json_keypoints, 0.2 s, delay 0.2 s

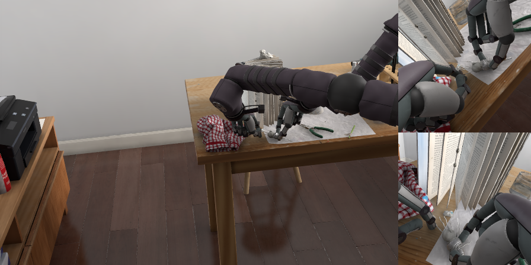R 732 77 768, 32 21 -92, 70 -71 9, 6, tips 17 27 139, 15 58 140, 7 38 65, -10 37 57, -23 36 51. L 769 181 762, -9 -9 -99, -42 91 -4, 0, tips 34 -89 106, 29 -117 140, 6 -31 67, -9 -29 61, -21 -30 57. Camera -118 1378 1524, 61 -66 -43, -76 -65 -8
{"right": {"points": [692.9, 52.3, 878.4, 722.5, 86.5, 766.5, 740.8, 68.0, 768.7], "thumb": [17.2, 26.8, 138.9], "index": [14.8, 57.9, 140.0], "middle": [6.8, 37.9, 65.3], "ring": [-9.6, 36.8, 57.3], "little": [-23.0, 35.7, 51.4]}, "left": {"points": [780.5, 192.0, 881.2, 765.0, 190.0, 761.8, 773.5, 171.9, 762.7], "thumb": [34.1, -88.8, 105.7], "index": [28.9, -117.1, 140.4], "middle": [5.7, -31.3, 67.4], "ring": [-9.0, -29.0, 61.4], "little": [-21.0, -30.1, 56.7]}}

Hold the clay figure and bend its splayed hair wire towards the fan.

{"right": {"points": [692.8, 52.9, 876.3, 724.1, 84.9, 764.6, 738.2, 70.8, 766.2], "thumb": [13.5, 39.0, 135.8], "index": [16.6, 45.1, 135.7], "middle": [6.8, 38.0, 65.2], "ring": [-9.6, 36.8, 57.4], "little": [-23.0, 35.8, 51.4]}, "left": {"points": [784.0, 190.2, 882.4, 768.6, 187.8, 762.9, 777.1, 169.7, 763.9], "thumb": [34.1, -88.9, 105.8], "index": [29.2, -120.5, 139.0], "middle": [5.2, -31.9, 67.6], "ring": [-9.0, -29.1, 61.3]}}
